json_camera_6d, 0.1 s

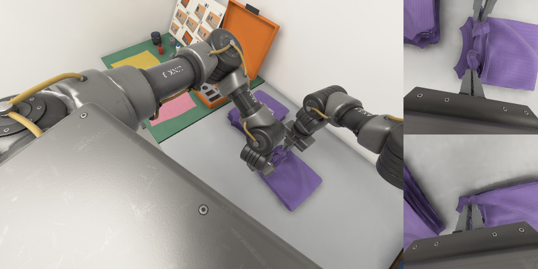R 358 53 746, 2 51 86, 55 71 -44, 7. L 240 117 704, 38 27 88, 50 74 -45, 2. Base. Camera 716, 0 -52 -86
{"right": {"position": [0.358, 0.053, 0.746], "rotation": [0.832, -0.485, 0.269, 0.554, 0.709, -0.436], "gripper": 0.007}, "left": {"position": [0.240, 0.117, 0.704], "rotation": [0.774, -0.616, -0.144, 0.505, 0.739, -0.447], "gripper": 0.002}, "base": [0.000, 0.000, 0.000]}

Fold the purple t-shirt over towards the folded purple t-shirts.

{"right": {"position": [0.356, 0.055, 0.756], "rotation": [0.839, -0.469, 0.276, 0.544, 0.716, -0.438], "gripper": 0.005}, "left": {"position": [0.238, 0.119, 0.713], "rotation": [0.780, -0.612, -0.132, 0.505, 0.739, -0.446], "gripper": 0.004}, "base": [0.000, 0.000, 0.000]}
